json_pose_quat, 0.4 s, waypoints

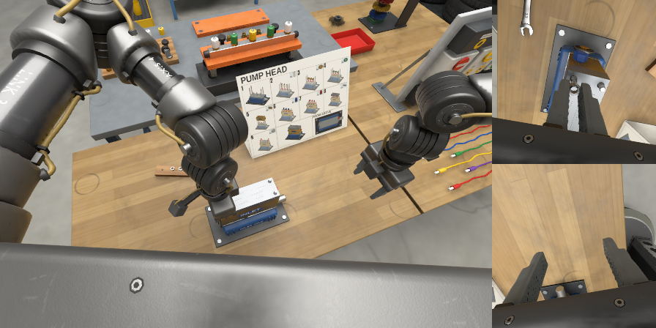R 398 -310 184, 0 1 -100, -92 -39 -1, 68. L 306 74 197, 0 0 -100, 91 42 0, 12. Base. Head 3 60. Camera 116 3 750, 50 2 -87, 5 -100 0
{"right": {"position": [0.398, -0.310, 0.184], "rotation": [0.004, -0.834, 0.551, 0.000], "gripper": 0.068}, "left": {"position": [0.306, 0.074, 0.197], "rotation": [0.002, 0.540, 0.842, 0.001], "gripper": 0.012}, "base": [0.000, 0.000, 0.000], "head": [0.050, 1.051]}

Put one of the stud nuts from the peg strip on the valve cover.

{"left": {"position": [0.305, 0.076, 0.187], "gripper": 0.000}}
